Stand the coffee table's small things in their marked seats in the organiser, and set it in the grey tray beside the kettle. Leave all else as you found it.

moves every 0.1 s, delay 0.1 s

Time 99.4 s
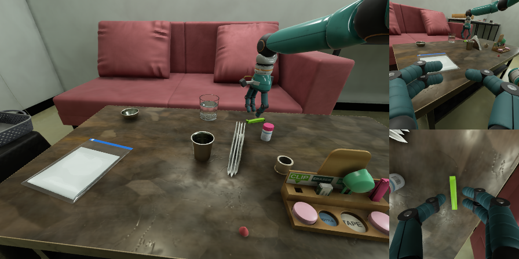C531 R558573399500600500473500596028t500477646i512522647m488522647e579495330 L391555279571506570571497429034t500526630i512475631m488475630e375494197 E461532

R500515500
R499513499
R499511499
R500506500
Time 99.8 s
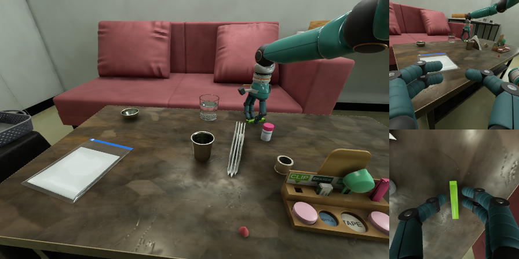C531 R558581399500600500473500596026t500478646i512521647m488521647e576499330 L391555279571506570571497429034t500526630i512475631m488475630e375494197 E461532

hold
hold
Rt500504500i500496500m500496500
Rt500505500i500495500m500495500
Ri500495500
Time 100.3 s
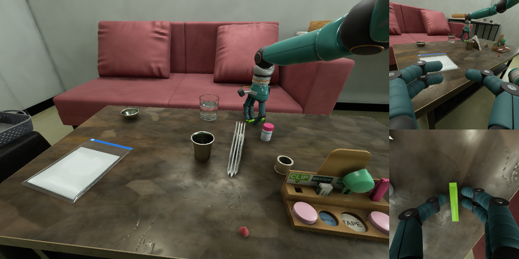C531 R558581399500600500473500596024t500479646i512519647m488519647e575499330 L391555279571505570571497429034t500526630i512475631m488475630e375494197 E461532

Rt500505500i500495500m500495500
Rt500505500i500495500m500495500
Rt500505500i500495500m500495500
R500503500500499500500t500505500i500495500m500495500
